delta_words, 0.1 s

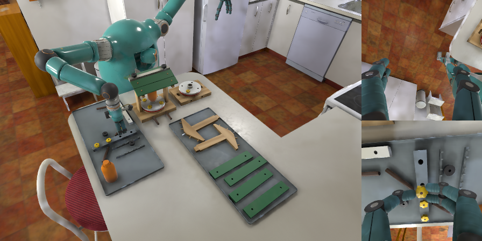R -300 811 784, 0 100 0, 51 0 -86, 17, tips 0 -19 129, 12 15 131, -12 15 131. L 273 533 1554, 0 100 0, -64 0 -77, 126, tips 0 75 145, 12 -74 147, -12 -74 147. Base. Camera 874, 0 69 72, 100 0 0

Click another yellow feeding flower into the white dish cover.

R right 16 up 58 away 14 cw 2 tipleft 1 close 15t500513494i500488494m500487493 L right 0
